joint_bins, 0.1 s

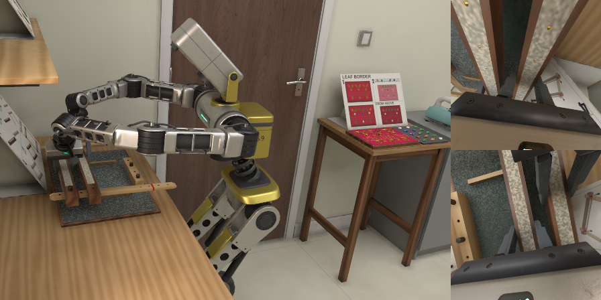R joints 93 30 -92 74 112 -74 -53, 530 -76 83, -4 42 -91, 100 9 0, 36. L joints 95 7 -99 47 118 -70 131, 592 -16 84, 4 -42 -91, 99 10 0, 36. Torso joints 305. Base. Camera 585 1468 798, -33 -86 -39, -94 32 9

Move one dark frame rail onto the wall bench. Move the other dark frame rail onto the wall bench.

129 126 127 139 125 134 140 0 129 138 125 137 130 129 125 59 130 128 128 128
